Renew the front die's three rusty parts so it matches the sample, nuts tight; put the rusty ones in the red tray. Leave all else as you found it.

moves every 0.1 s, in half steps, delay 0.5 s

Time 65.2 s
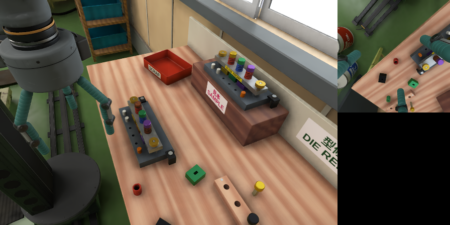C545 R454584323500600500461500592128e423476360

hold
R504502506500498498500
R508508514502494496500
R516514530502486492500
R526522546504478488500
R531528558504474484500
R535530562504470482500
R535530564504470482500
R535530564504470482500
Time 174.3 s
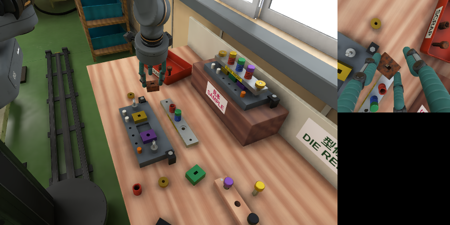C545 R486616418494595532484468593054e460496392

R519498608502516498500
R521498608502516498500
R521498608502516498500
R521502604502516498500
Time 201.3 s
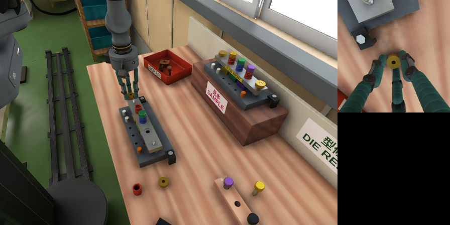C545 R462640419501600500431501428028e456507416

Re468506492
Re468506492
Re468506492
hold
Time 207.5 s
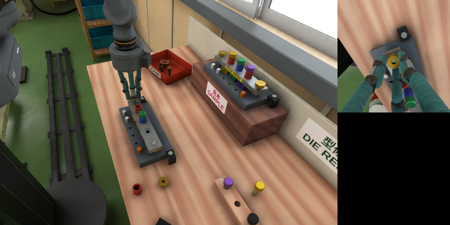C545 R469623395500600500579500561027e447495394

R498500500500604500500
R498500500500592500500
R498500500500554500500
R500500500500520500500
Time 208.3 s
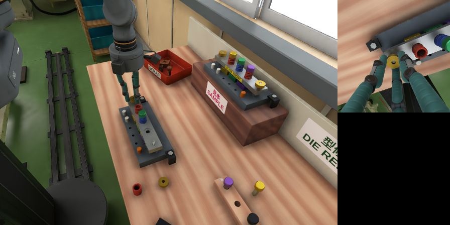C545 R469624395500600500562500421027e443497394

R500500500500464500500
R500500500500432500500
R500500500500408500500e500500500
R500500500500396500500
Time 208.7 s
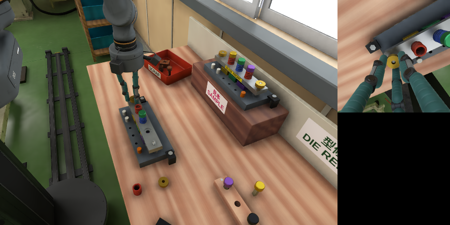C545 R469624395499600500560500420028e443497394

R500500500500392500500
R502500500500390500500
R502500500500390500500
R500500500500388500500
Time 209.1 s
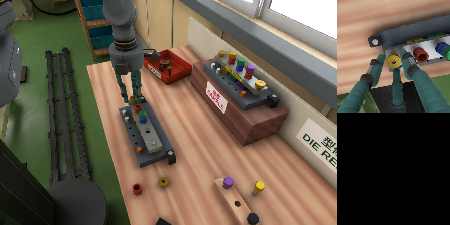C545 R469624395499600500584501446038e444497394

R500500500500388500500
R498500500500390500500
R500500500500392500500
R500500500500390502500e504498500
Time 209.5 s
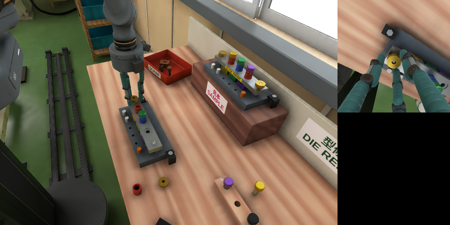C545 R469624395499600500597501523038e445496394

R502500500500388502500
R500500500500390500500
R498502500500390500500
R500500500500390500500
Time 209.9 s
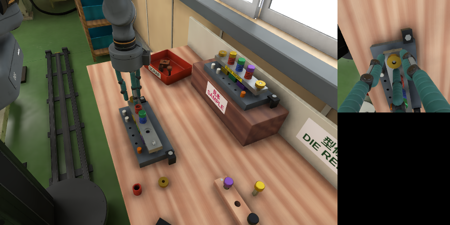C545 R469624395500600499549500587038e447495394

R500500500500390500500
R500498500500390502500
R500500500500388502500
R500500500500392500500
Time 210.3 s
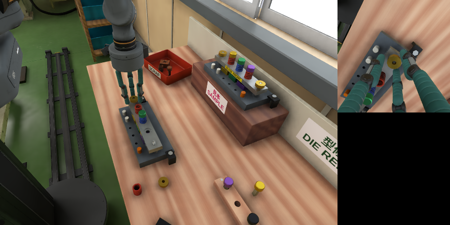C545 R469624395500600500470500595038e449494394

R500500500500390500500
R500500500500388500500e510498498
R500500500500390500500
R500500500500394500500
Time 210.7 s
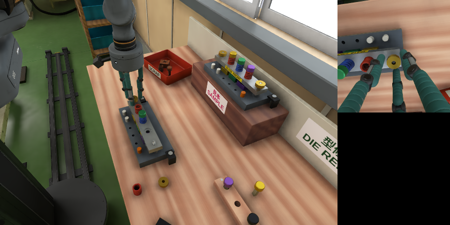C545 R469623395500600500410500543038e452493393

R500500500500402500500
R500500500500416500485
R500500500500448500500
R500500500500476500500
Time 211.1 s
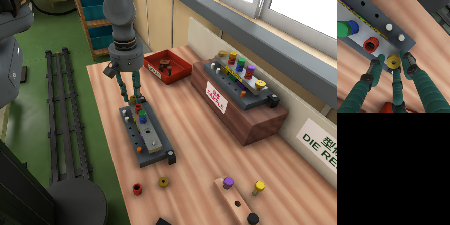C545 R469624395500600500407500463038e455492393

hold
R498500500500508502500
R498500500500540502500e488504502
R498500500500574500494
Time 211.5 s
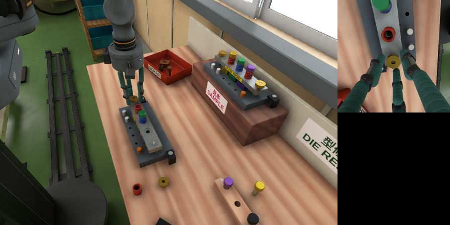C545 R469623395500600500450500413035e458492393

R498500500500598500500
R498500500500608500500
R498500500500612500500
R498500500500614500500
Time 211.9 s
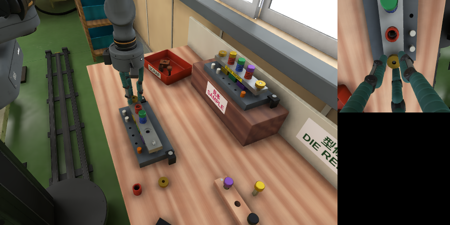C545 R470623395500600500450500413028e459491393

R498500500500614500500
R498500500502612500500
R498500500500614500500e482504502
R498500500500614500500
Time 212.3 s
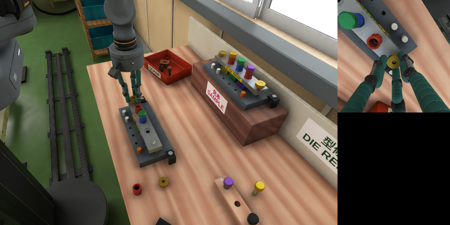C545 R469623395500600499405500468028e455492393

R498500500500612498500
R498500500500612498500
R500500500502612500500
R500500500502614500500
